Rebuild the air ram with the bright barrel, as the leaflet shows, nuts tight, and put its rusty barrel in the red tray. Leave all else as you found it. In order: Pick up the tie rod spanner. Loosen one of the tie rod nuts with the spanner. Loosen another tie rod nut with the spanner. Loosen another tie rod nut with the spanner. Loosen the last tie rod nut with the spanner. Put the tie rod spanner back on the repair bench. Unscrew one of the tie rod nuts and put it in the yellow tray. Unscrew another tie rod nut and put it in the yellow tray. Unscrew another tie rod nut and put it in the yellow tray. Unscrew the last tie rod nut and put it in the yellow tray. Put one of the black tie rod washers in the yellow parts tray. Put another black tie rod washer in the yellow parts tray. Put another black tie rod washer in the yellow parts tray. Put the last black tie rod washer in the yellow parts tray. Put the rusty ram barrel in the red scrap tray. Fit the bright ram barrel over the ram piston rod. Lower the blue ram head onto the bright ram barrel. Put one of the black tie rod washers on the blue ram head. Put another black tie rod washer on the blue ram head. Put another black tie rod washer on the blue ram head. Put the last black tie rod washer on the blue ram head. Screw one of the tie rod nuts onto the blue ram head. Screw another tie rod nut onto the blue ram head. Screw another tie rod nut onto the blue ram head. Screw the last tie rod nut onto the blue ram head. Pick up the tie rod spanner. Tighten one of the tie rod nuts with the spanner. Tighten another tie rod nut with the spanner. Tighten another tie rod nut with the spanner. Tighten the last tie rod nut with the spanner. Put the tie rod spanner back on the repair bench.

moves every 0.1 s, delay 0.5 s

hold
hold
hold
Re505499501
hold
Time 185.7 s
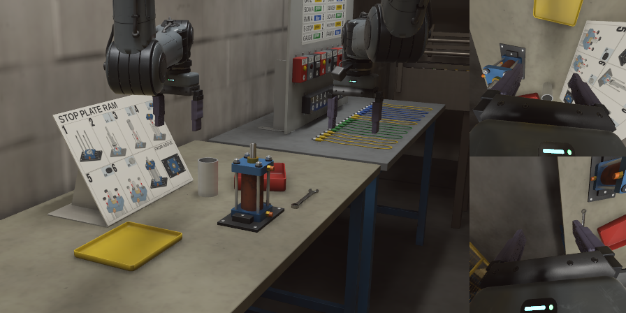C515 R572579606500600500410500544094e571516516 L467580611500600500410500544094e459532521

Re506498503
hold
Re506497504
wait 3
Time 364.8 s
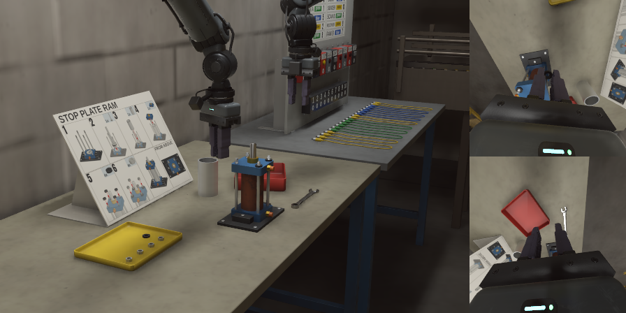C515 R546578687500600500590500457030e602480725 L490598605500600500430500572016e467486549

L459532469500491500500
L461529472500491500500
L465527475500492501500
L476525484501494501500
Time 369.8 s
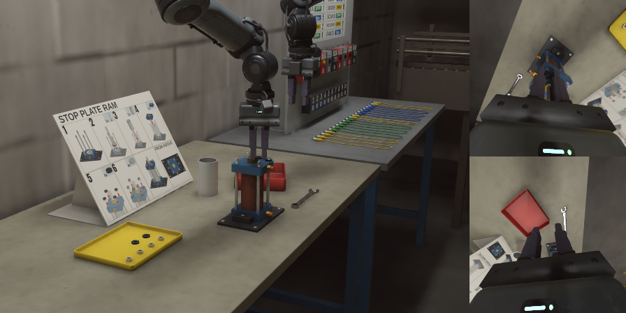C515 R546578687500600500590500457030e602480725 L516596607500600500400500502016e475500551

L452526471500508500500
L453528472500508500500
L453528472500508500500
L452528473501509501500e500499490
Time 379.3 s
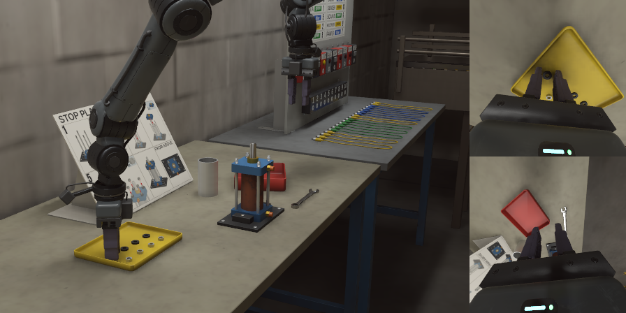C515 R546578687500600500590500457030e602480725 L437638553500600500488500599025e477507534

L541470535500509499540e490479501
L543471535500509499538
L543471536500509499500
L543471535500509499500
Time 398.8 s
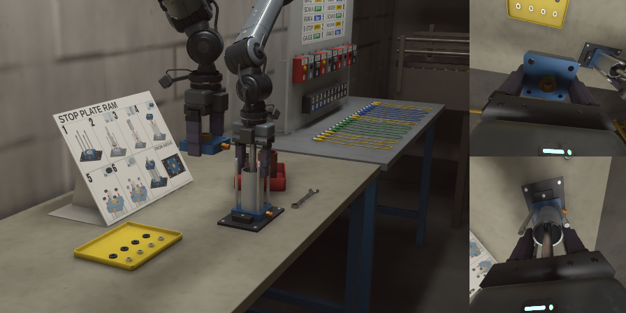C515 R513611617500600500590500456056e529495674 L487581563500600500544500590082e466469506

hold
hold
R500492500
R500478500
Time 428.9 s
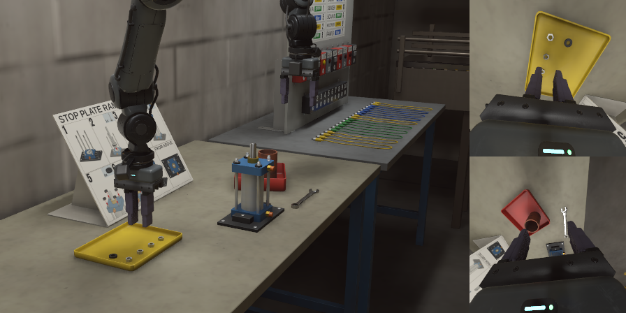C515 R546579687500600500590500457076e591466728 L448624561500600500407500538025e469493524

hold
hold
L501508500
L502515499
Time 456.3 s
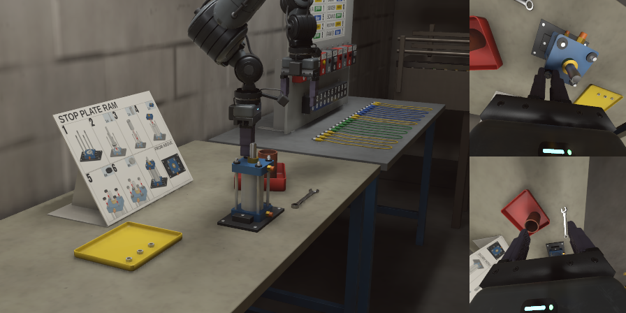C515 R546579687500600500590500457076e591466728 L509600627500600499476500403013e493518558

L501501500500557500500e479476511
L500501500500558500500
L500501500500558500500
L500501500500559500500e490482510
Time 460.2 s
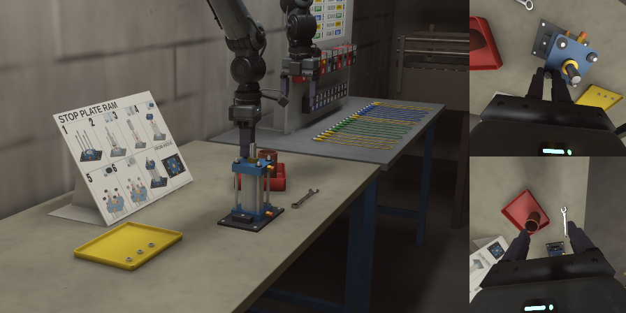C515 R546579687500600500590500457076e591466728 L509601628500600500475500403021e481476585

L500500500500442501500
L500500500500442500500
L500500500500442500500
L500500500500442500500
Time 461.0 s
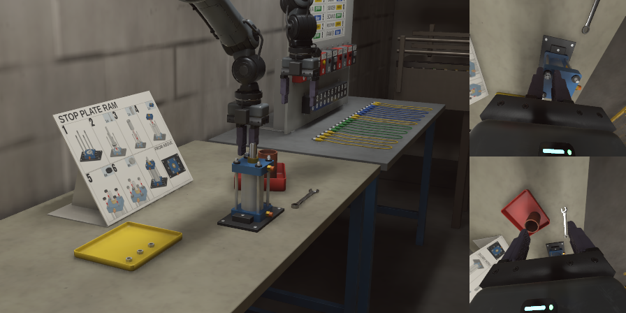C515 R546579687500600500590500457076e591466728 L509601628500600500595500468021e479492573

L499500500500442500500
L500500500500442500500
L501500500500442500500
L500501500500442501500
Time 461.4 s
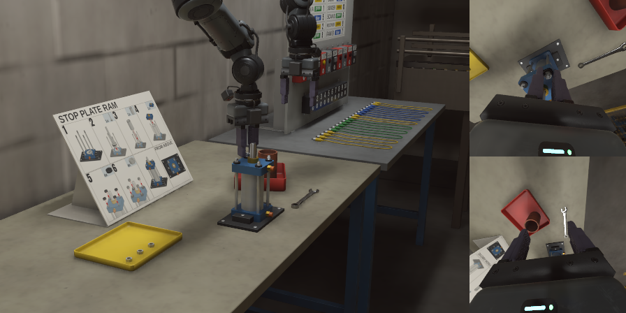C515 R546579687500600500590500457076e591466728 L509601628500600500584500554021e482501567

L500501500500442501500
L501500500500442500500e509511495
L500500500500442500500e505505498
L500500501500442500500e501500500
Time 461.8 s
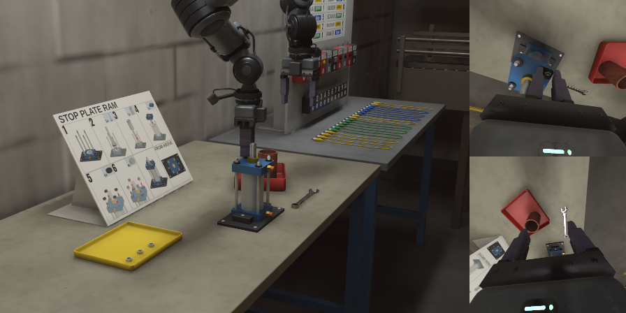C515 R546579687500600500590500457076e591466728 L509601628500600500510500599021e485509562

L500500500500441500500e499499501
L500500500500441500500e500501500
L500500500500442500500e501501500
L501500500500442500500e500499501
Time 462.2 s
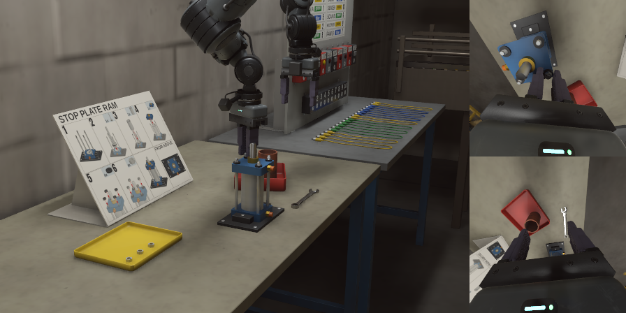C515 R546579687500600500590500457076e591466728 L509601627500600500429500570021e490515559

L500500500500442500500e502502499
L500500500500442500500
L500500500500446500488
L501500500500466500500
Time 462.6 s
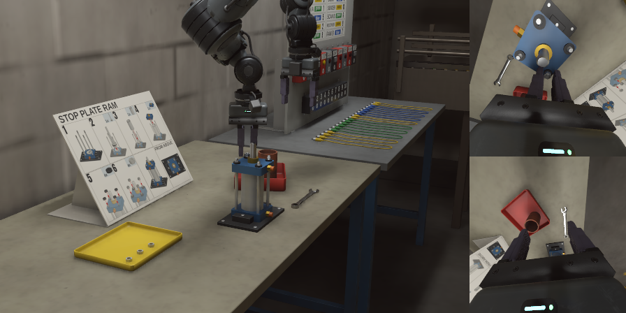C515 R546579687500600500590500457076e591466728 L509601627500600500401500488021e490516559

L500500500
L499500500500498500500
hold
hold
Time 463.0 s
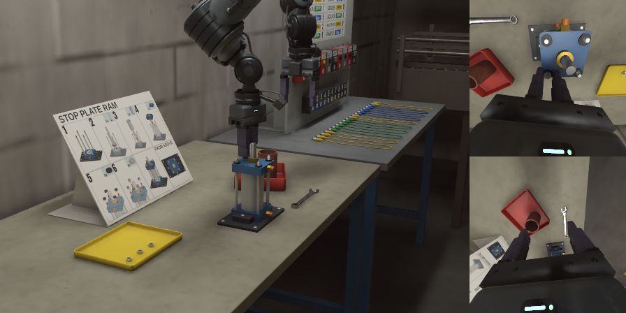C515 R546579687500600500590500457076e591466728 L509601627500600500447500415021e492517558

L500500500500504500496
L500500500500524500500
L500500501500546500500e483483507
L500500501500555500500e476473512
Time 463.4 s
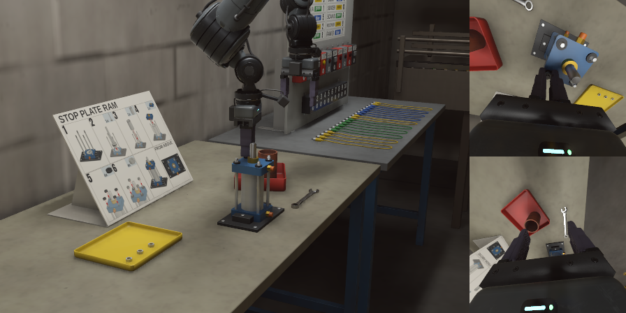C515 R546579687500600500590500457076e591466728 L509601627500600500475500403013e495520557

L500500501500556500500e478471514
L500500501500556500500
L500500501500556500500e489481510
L500500501501556500500
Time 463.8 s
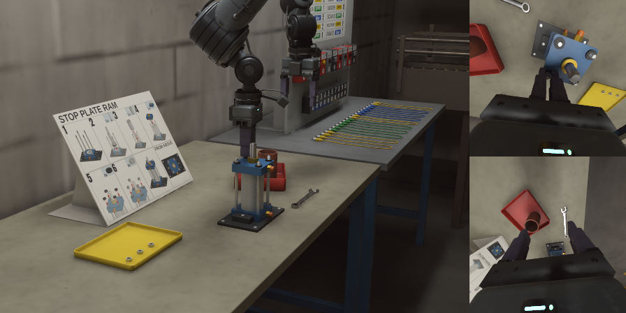C515 R546579687500600500590500457076e591466728 L509601627500600500460500408013e494519557

L500500501500556500500
L500500501500556500500e493481512
L500500501500556500500
L501500501500556500500e496486509
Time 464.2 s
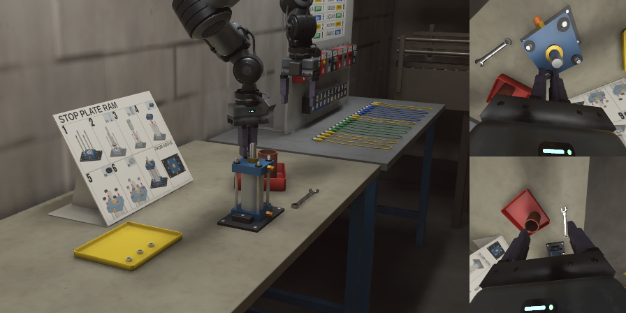C515 R546579687500600500590500457076e591466728 L509601627500600499405500470013e485508563

L501500501500556500500
L501500500500556500500
L501500500500556500500
L501500500500556500500e498479514
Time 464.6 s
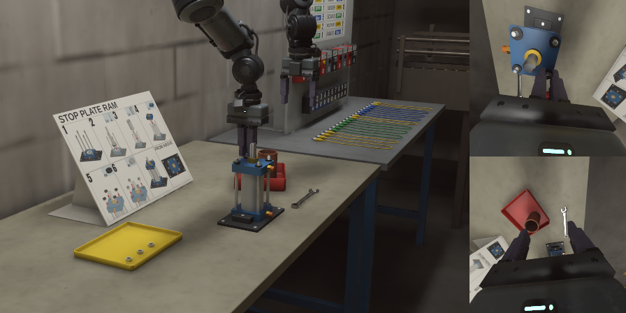C515 R546579687500600500590500457076e591466728 L509601627500600499415501553013e481500568

L501500500500556499500
L501500500500556500500
L501500500500557500500e501489509
L500500500500557500500e500497502
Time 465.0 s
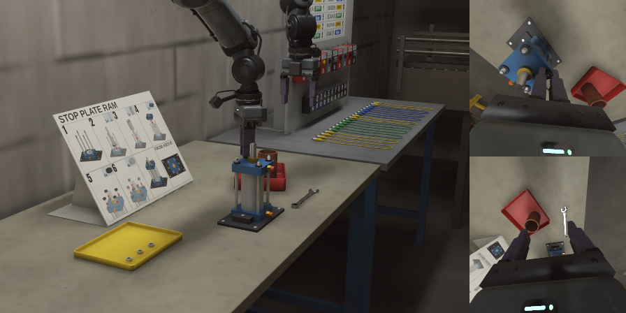C515 R546579687500600500590500457076e591466728 L509601627500600499485501599013e480493572

L500500500500556500500e500500500
L500500500500556500500e500500500
L500500500499556500500e500501499
L500500499499556500500e500501499
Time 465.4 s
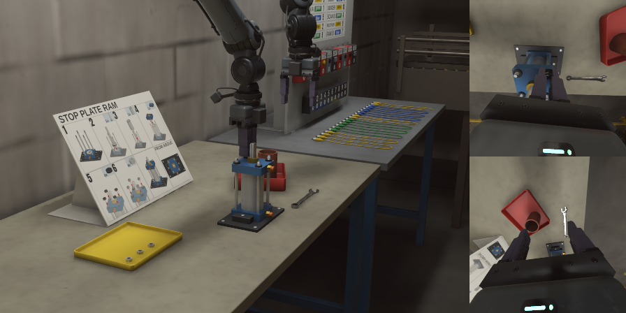C515 R546579687500600500590500457076e591466728 L509601628500600500565500576013e480484579

L500500500500556499500e500501499
L500500500500557499500e500502499
L500500500500556500500e500499501
L500500500500556500500e501496504
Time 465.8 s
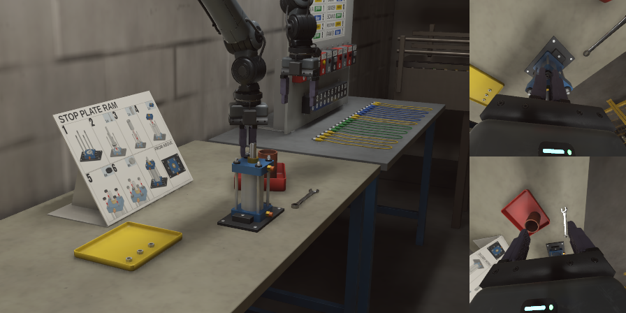C515 R546579687500600500590500457076e591466728 L509601628500600500600500499013e480483579

L500500500500556500500
L500500500500556500500
L500500500500553500510
L500500500500532500508e507485515
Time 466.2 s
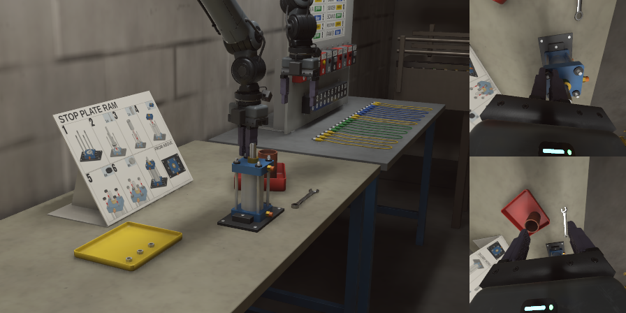C515 R546579687500600500590500457076e591466728 L509601628500600500564500423013e480484579

L500500500500511500500
hold
hold
hold
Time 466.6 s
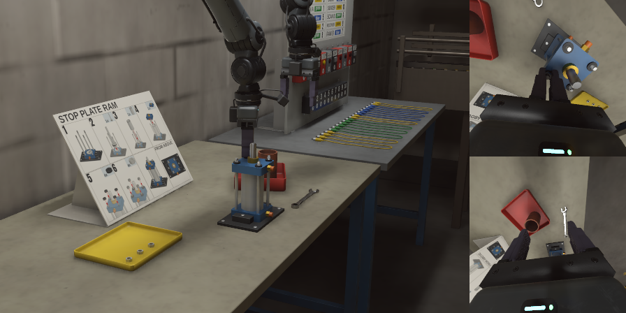C515 R546579687500600500590500457076e591466728 L510601627500600500483500401013e481479583

hold
hold
L499497500500486501500
L500494500500473501500
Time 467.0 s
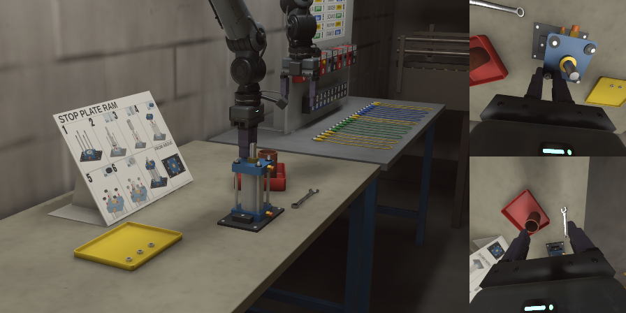C515 R546579687500600500590500457076e591466728 L510601627501600500455500411021e482475587

L500492500500476500500
L500489500500486500500
L500478500500493500500
L498470498500496500500
L493473493500493500500
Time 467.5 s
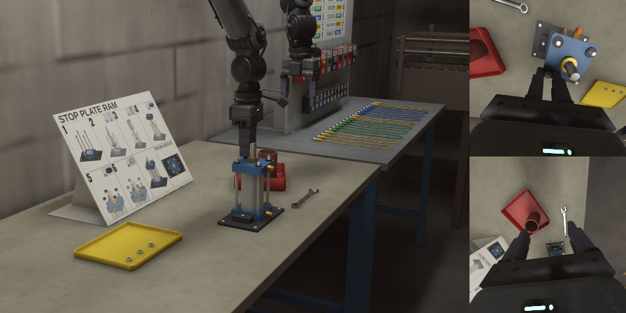C515 R546579687500600500590500457076e591466728 L509600628500600500469500405021e482475586

L489482487500487500500
L480495477499476500500
L472506470500466499500
L468518465500459500500
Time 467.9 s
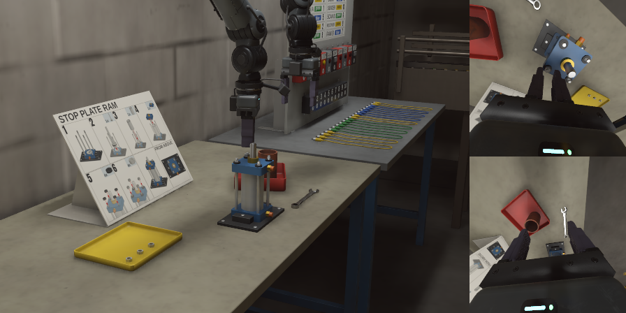C515 R546579687500600500590500457076e591466728 L509592627500600500489500401021e479473583

L467526463500456500500
L467531463500454500500
L466532463500454500500
L468532464500454500500
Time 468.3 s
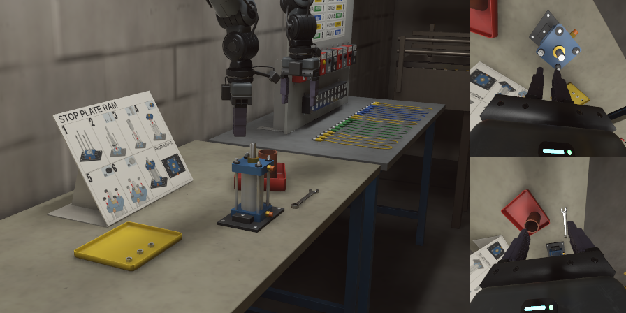C515 R546579687500600500590500457076e591466728 L502587620500600500518500402021e473468575

L468532464500454501500
L467533464500454501500
L467532464501454500500
L467532464501455500500
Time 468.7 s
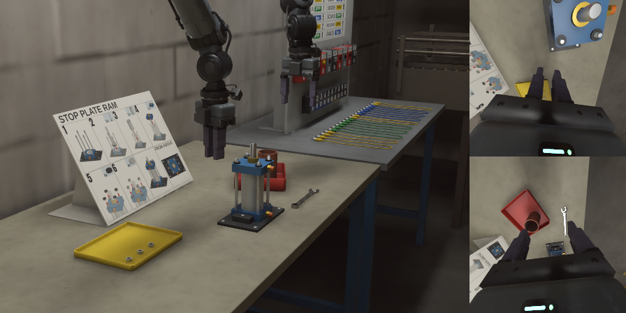C515 R546579687500600500590500457076e591466728 L488598603500600500576500435021e466477556

L467532464500455501500
L471529468500459501500
L475524472500465500500
L482518480500475500500
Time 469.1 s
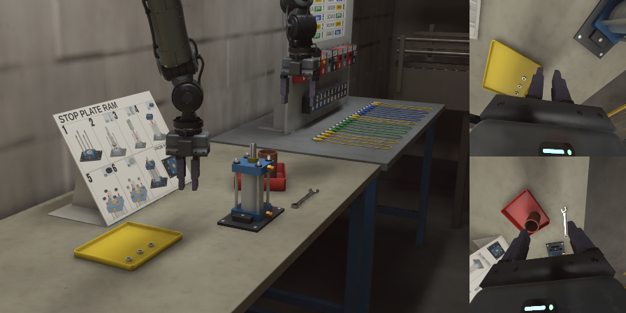C515 R546579687500600500590500457076e591466728 L473613587500600499600500501021e467488538

L489512489500485501500
L496506496501493501500
hold
L500500499500500500500
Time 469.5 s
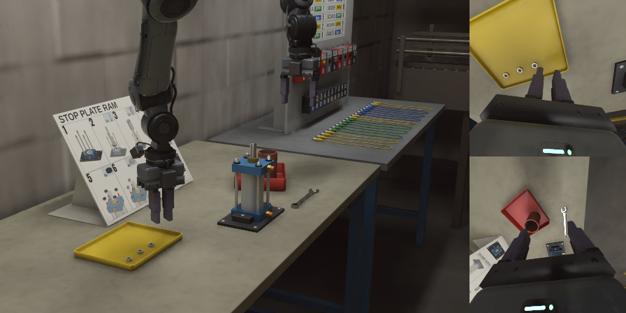C515 R546579687500600500590500457076e591466728 L460626572500600499579500562021e472498527

L500500500
hold
L500501500
L500508501
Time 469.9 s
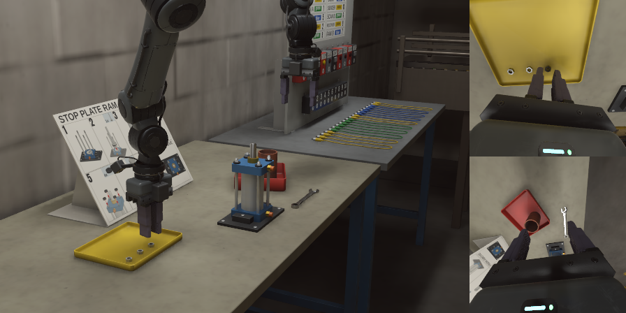C515 R546579687500600500590500457076e591466728 L456631568500600500564500577021e475502525

L500516501
L501517501500501500500
L500513501
L500507500
hold
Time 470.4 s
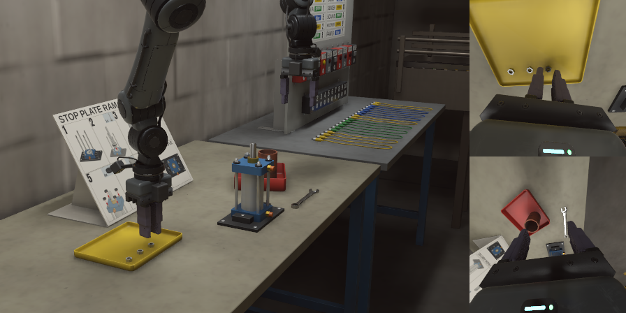C515 R546579687500600500590500457076e591466728 L455631568500600500564500577021e475502525

hold
L499500500500500500488
hold
hold
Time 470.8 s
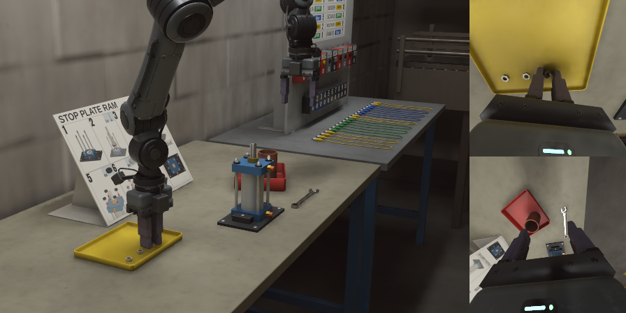C515 R546579687500600500590500457076e591466728 L456638568500600500565500576021e478507530

hold
hold
hold
hold
L500499500500500500496
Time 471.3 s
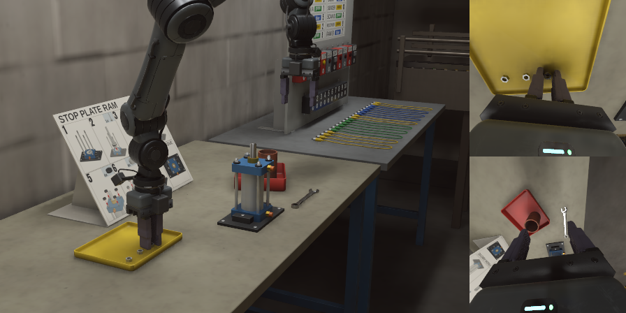C515 R546579687500600500590500457076e591466728 L456638568500600500565500576021e478507531

hold
L500500500
hold
L501498500
L500488500
L500478501500498500500
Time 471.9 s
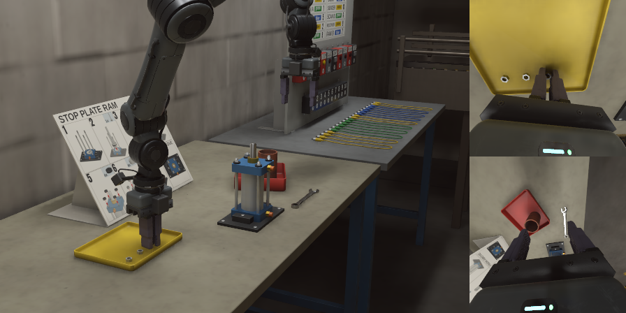C515 R546579687500600500590500457076e591466728 L456638568500600500565500576013e478507530

L504477504500489500500
L511481509500479500500
L517481516500466500500e499498492
L521479521500455500500
L523478523500451500500
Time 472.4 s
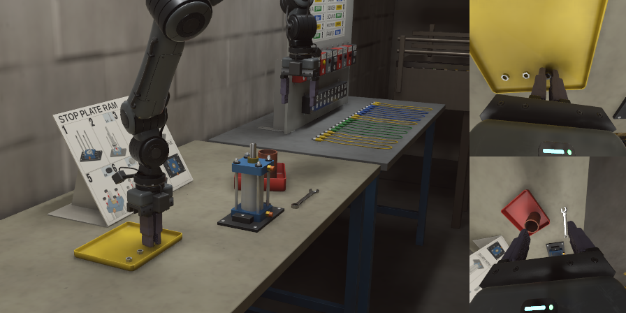C515 R546579687500600500590500457076e591466728 L456636568500600500565500576013e477506529

L525479522500450499500
L525478523500449499500
L525478524500449500500
L525478524500449500500
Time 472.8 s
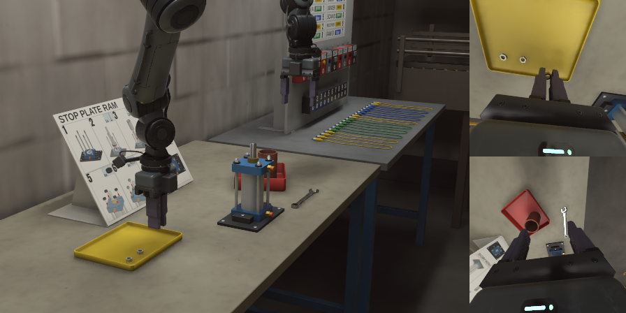C515 R546579687500600500590500457076e591466728 L460626572500600500537500593013e475502523

L525479523500449500500e507512510
L524479523499450500500
L525478524500450499500
L525478524500449499500
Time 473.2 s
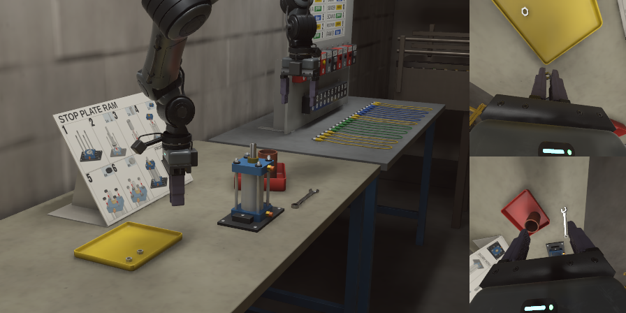C515 R546579687500600500590500457076e591466728 L471616582500600500462500593013e478506520

L525479523500449500500
L524481524500452500500e505505525
L523484523500454500500e493492529
L522486523499456500500e487485531
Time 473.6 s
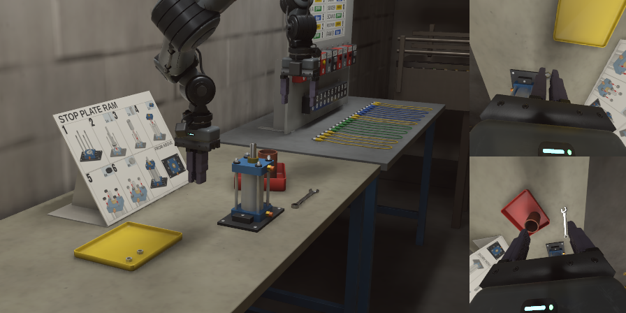C515 R546579687500600500590500457076e591466728 L481606593499600500408499540013e482511523

L523489522500457500500e490486532
L519496517500466500500e494489525
L511504510500479499500e497493516
L504509505500486499500e497494509
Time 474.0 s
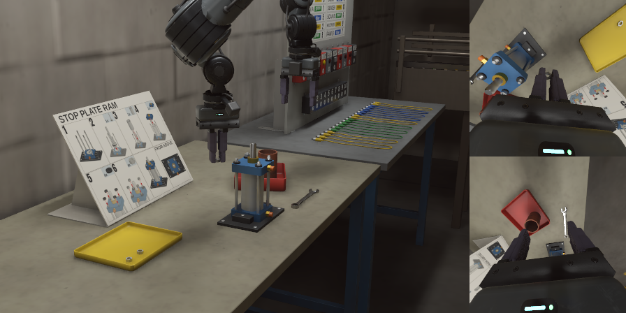C515 R546579687500600500590500457076e591466728 L493597603500600500406500466013e486516532

L502511502500489500500e497495505
L500509501500484500500e499499501
L500506500500476500500e505507497
L500503499500480500500e507509495
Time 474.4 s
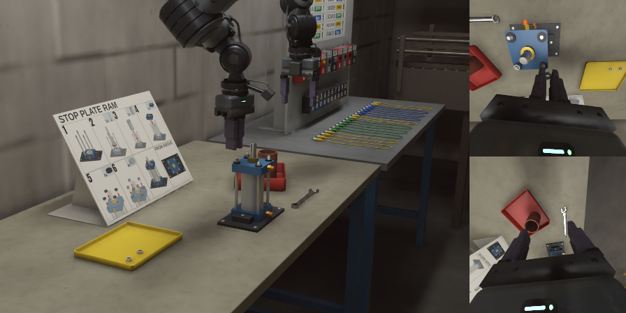C515 R546579687500600500590500457076e591466728 L502592613499600500443499418013e481511545

hold
hold
hold
L500502501501500500500
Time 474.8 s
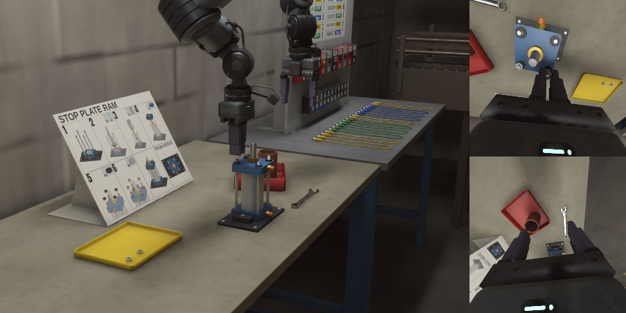C515 R546579687500600500590500457076e591466728 L503597614500600499462499407013e481509548

L501505501
L501506500
L500505500
L500503500
